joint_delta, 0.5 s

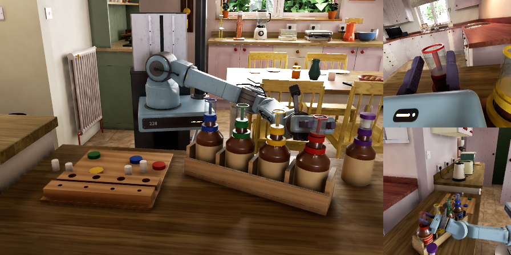R joints -64 106 -101 70 134 -19 161, 770 320 205, 93 -16 33, -18 -98 2, 42. Torso joints 470. Base. Camera 1453 -63 464, -93 13 -35, 13 99 1

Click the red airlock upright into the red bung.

R496466481522464556481500 B500500500
